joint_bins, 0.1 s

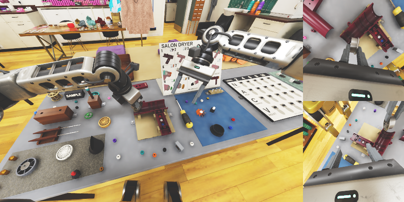R joints 92 38 -90 86 -52 94 -97, 406 -116 182, -48 37 -80, 57 82 4, 75. L joints 79 39 -80 122 -110 85 39, 410 82 128, 28 -16 -95, -65 -76 -6, 21. Torso joints 383. Base. Head 1 47. Camera 120 2 454, 68 2 -73, 2 -100 0

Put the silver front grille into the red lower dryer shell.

134 130 126 153 110 105 156 174 127 125 130 119 133 134 146 31 128 128 128 128 128 128
